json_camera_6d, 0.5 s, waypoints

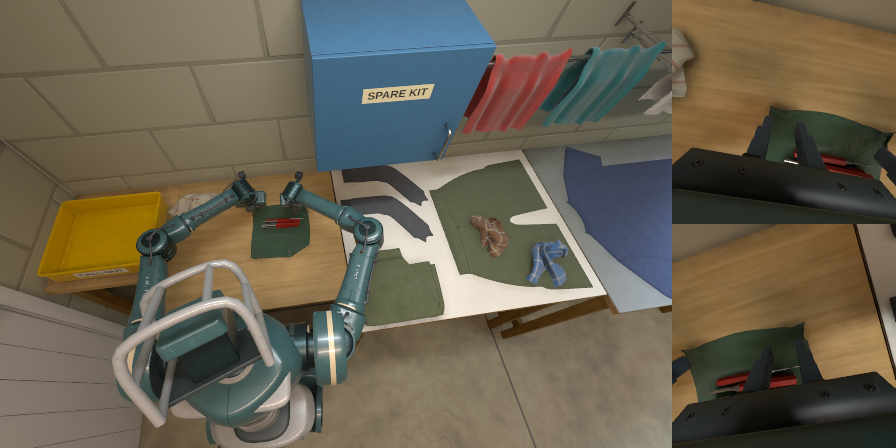R -154 -77 1211, -6 13 99, 100 -7 7, 32. L -321 -74 1205, -6 17 98, 99 -7 7, 31. Base. Camera 1080, 2 -49 -87
{"right": {"position": [-0.154, -0.077, 1.211], "rotation": [-0.079, -0.989, 0.129, 0.995, -0.070, 0.070], "gripper": 0.032}, "left": {"position": [-0.321, -0.074, 1.205], "rotation": [-0.082, -0.983, 0.166, 0.995, -0.071, 0.072], "gripper": 0.031}, "base": [0.000, 0.000, 0.000]}

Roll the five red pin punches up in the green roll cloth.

{"right": {"position": [-0.144, -0.085, 1.264], "rotation": [-0.080, -0.985, 0.151, 0.995, -0.069, 0.071], "gripper": 0.032}, "left": {"position": [-0.325, -0.075, 1.253], "rotation": [-0.081, -0.983, 0.166, 0.995, -0.070, 0.072], "gripper": 0.031}, "base": [0.000, 0.000, 0.000]}
